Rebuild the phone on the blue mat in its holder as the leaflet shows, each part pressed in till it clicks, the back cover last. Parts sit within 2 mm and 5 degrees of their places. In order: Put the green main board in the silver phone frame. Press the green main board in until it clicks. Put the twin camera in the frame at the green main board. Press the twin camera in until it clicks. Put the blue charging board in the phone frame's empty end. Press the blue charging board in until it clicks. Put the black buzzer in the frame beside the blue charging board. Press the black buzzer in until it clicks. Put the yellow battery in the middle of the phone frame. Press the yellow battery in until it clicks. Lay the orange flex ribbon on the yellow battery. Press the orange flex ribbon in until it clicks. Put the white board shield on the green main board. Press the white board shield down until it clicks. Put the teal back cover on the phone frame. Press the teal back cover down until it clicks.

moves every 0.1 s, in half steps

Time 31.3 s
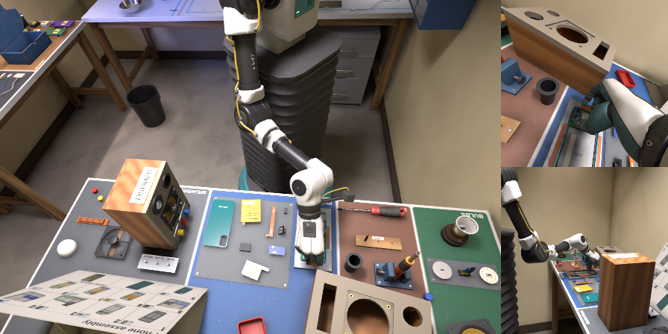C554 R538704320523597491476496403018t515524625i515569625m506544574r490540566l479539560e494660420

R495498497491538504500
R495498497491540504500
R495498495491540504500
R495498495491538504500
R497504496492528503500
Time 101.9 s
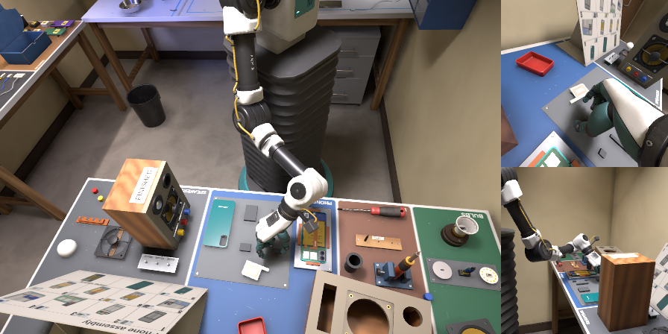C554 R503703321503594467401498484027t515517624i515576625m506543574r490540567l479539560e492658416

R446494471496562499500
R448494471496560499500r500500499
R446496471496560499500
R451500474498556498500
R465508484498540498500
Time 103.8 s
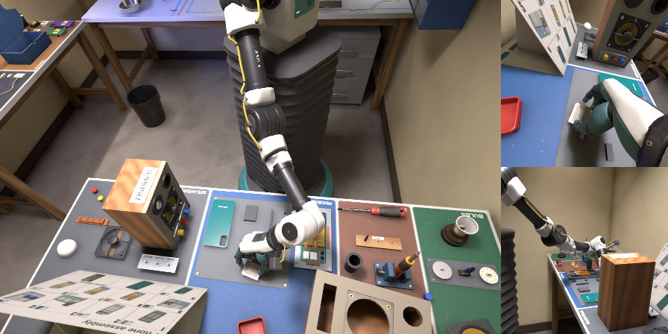C554 R488706313486593467408500539027t515517624i515576625m506543575r490540566l478539560e503643396

R503514504
R500512502
hold
hold
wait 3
Rt500505500i500495500
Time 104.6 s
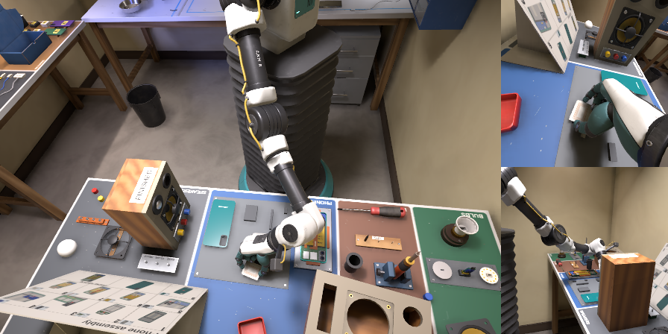C554 R488709313486593466407500538027t515518624i515576625m506543575r490540566l478539560e504643396

hold
Ri500498500
Rt500504500i500501500
Rt500504500
hold
Rt499504500
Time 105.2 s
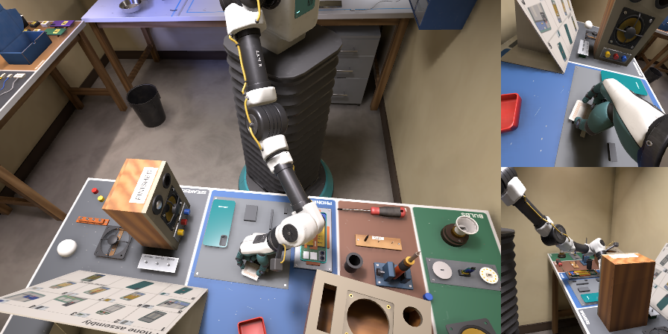C554 R488709313486593466407500538020t516524624i515575626m506543575r490540566l478539560e504643396

Rt499504500
Rt499504500
Rt499501500i500498500
Rt499504499i500494499m500500498r500500499l501500498
Ri500494499m500500497r500500497
Rt500504499m500500497l501500497
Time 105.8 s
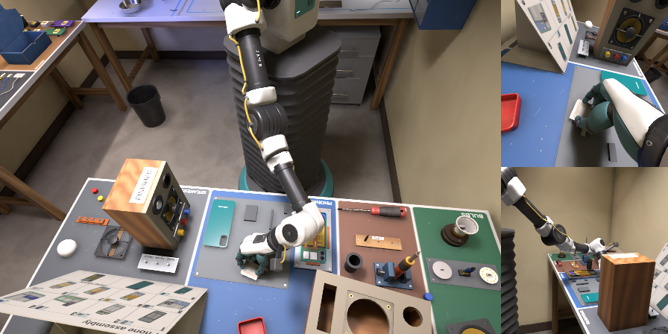C554 R488709313486593466407500538017t515526624i515574625m506543573r490540565l479539558e504643396

R501498504m500500497r500500497
Rm500500497r500501498l500500498
Rr500501498
hold
hold
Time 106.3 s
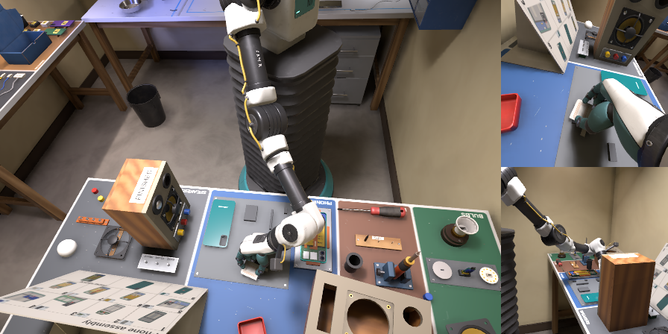C554 R488709313486593466407500538017t516526624i515574625m506543569r490541561l479540556e504643396

R501496504
R501494504
R500490502
R503476504
R511462504500498500500
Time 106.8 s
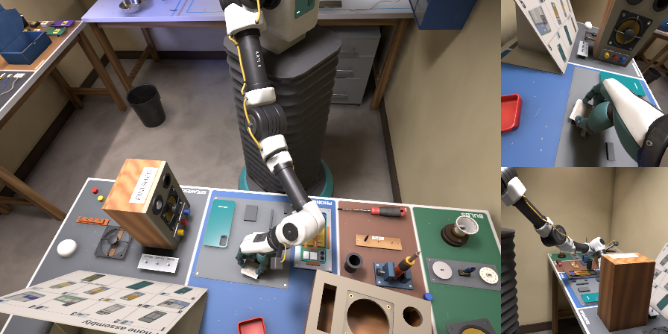C554 R488706313486593466407500538017t515527624i515573625m506543569r490541561l479540555e503644396

R541466513502494500500
R573476520506488499500
R598490527508484497500
R606492528508482497500
R609496529508482497500
